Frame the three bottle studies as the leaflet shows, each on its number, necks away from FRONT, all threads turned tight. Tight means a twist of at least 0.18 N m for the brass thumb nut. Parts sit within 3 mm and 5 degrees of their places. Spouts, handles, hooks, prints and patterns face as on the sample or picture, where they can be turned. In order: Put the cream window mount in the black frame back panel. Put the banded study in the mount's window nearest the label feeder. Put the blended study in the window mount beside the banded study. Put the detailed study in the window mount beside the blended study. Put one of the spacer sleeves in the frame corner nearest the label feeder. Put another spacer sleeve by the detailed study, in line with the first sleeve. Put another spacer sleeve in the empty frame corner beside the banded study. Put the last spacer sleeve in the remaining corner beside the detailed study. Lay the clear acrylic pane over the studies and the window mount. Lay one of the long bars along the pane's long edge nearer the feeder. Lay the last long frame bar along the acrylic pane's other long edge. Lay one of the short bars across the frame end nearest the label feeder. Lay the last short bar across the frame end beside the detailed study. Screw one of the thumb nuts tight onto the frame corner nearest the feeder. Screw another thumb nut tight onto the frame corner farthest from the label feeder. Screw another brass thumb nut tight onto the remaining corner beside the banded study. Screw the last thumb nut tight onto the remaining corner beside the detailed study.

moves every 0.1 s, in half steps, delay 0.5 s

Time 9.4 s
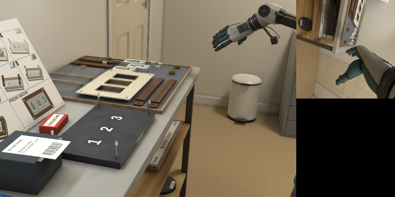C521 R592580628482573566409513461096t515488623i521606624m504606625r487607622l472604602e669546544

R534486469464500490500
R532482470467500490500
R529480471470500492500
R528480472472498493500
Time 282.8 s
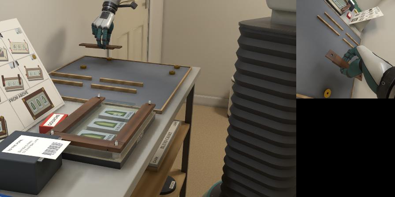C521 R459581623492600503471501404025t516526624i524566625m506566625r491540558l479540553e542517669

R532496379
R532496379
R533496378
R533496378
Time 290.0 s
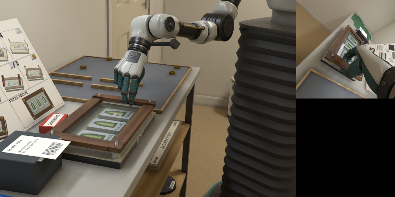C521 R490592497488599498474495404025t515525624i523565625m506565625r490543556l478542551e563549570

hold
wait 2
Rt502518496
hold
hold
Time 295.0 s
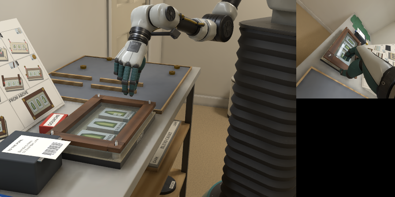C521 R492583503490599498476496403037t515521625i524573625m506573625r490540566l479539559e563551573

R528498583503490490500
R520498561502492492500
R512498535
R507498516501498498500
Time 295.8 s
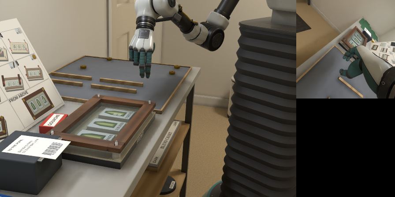C521 R502582537500600500489500401037t515521625i524573625m506573625r490540566l479539559e562564602

B489501484
B476502467
B464503450
B455504438
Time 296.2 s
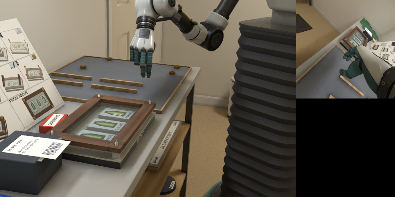C521 R502582537500600500489500401037t515521625i524573625m506573625r490540566l479539559e562564603

B450505430
B449505429
B451505431
B457504440
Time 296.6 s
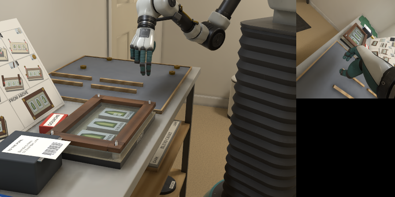C521 R504583553500600500481501402037t515521625i524573625m506573625r490540566l479539559e570564615

B466503452
B479502470
B491501486
hold
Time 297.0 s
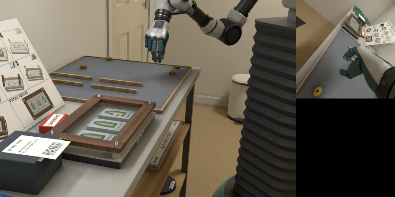C521 R520582596500600500460500408037t515521625i524573625m506573625r490540566l479539559e593564638

hold
hold
hold
hold
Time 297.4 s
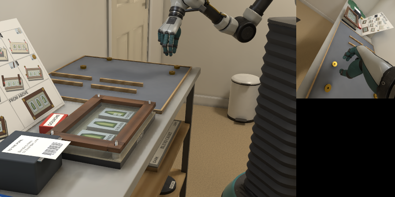C521 R528581610499600500453500412037t515521625i524573625m506573625r490540566l479539559e606564648

hold
hold
hold
R501498498
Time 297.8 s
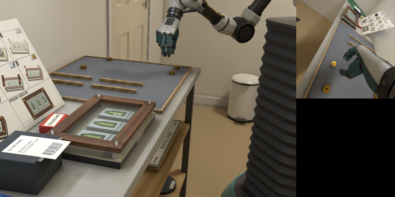C521 R525582609500600500454500411037t515521625i524573625m506573625r490540566l479539559e606564648

hold
hold
hold
hold
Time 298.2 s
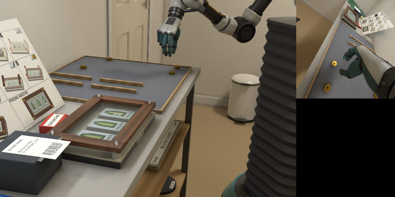C521 R526582609500600500454500411037t515521625i524573625m506573625r490540566l479539559e606564648

R505504496
R507512492
R508518491
R508518491500498500500
R508518491
R508518491
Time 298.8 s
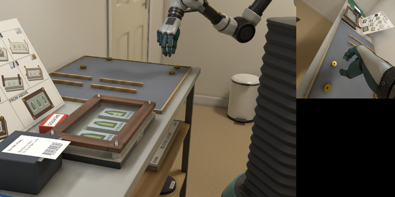C521 R526582609500600500454500411037t515521625i524573625m506573625r490540566l479539559e606564648

R506516490
R506518490
R508522491
R507526492502498501500
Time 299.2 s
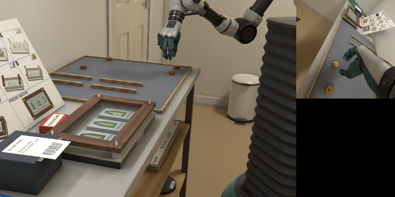C521 R527586608500600500454500411037t515521625i524573625m506573625r490540566l479539559e608565647

R506534494
R503538495
R504538498
R503530499
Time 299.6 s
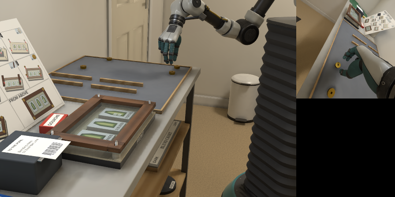C521 R528590606500600500454500411037t515521625i524573625m506573625r490540566l479539559e610566645

R503516499
R503504499499500502500
hold
hold
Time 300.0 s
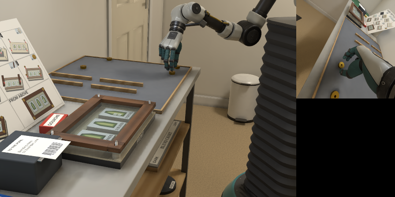C521 R529598605500600501455501411037t515521625i524573625m506573625r490540566l479539559e612567644

hold
Rt500500499
hold
hold
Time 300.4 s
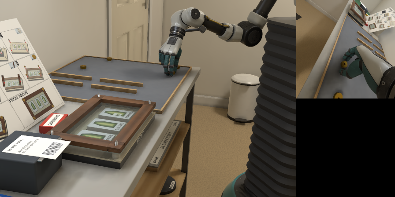C521 R529601605499600500455500411037t515521625i524573625m506573625r490540566l479539559e613567644

hold
R500498500t500504500i500496500m500495500
R498498499
Ri500496500m500495500
Rt500503500i500496500m500495500
Ri500496500m500495500
Rt500503500i500496500m500495500
Rt500503500i500495500m500495500
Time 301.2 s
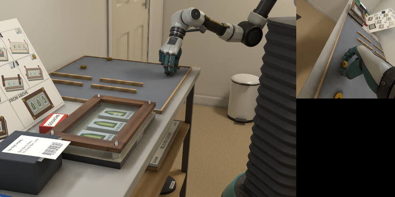C521 R528601605499600500455500411031t515524624i524570625m506570625r490540566l479539559e613567644

Ri500495500m500495500
Rt500498500i500495500m500500499
Ri500495500m500501499
Rt500503499i500499499m500498499
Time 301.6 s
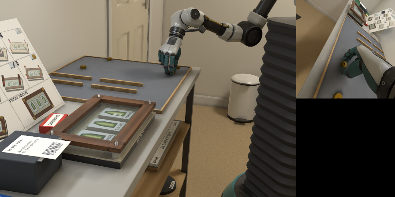C521 R528601605499600500455500411025t515526624i524567625m506564625r490540566l479539559e613567644

Rt501509498i499498499m500495499r500500499l500501499
Rt501513498i499498499m500494499r500500497l500500497
Rt501509499m500496499
Rm499495498r500500497l501500497
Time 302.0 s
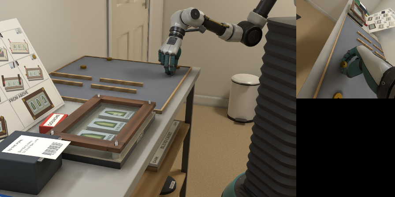C521 R528601605499600500455500411022t515525624i524562626m506562625r490540566l479539559e613567644

Rt500509498i499496499m499494498r500500497
R501494498t500511497i499495498l501501498
R503476499r500500497l500500498
R501452498l500500498
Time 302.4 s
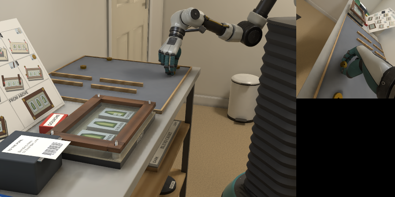C521 R528601605499600500455500411019t515528624i524562625m507561625r490540564l479539558e613567644

R501424498m500493497r500501497l500500498
R501412503t500507499i500497500m500495498l500501498
R494416526500498500500
R482434554500494500500r499501499l500501499
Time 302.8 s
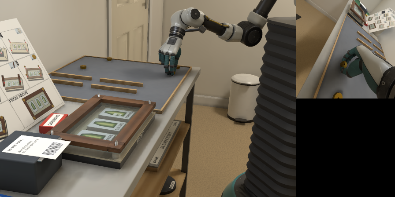C521 R528601605500600501455500411019t515528624i523561625m506561625r490540561l479540555e613567644

R471464585499490497500t500508498r499501499l500501499
R465484603498488499500
R462494612500488500500
R463496610500488500500t501509498i499497499m500494498r500501499l500501500
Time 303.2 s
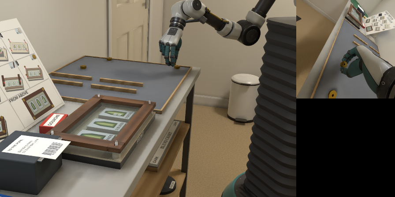C521 R528587606499600500455500411019t515527624i524561625m506561625r491541558l479540552e609565646

R464494609500488500500t501510497i499496498m500494497
R464496609500488500500t501511497
R463494610500488500500t500511497m500493497
R463496610500488500500
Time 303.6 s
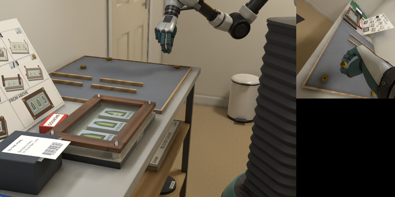C521 R522581623500600500461500408019t515527624i524561626m506561625r490542557l478541551e601558666

R465494607500488500500
R469496596500490500500
R476494572502492501500
R486496547502494501500
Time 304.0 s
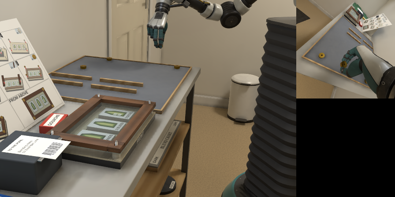C521 R514581645500600500469500405019t515528624i523561625m506561625r490543556l478542551e595547679

R494496522
R500496507
hold
hold
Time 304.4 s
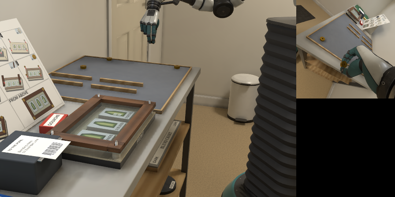C521 R507581665501600499476500403019t515528624i523561625m507561625r490543556l478542551e587537681

hold
hold
hold
hold
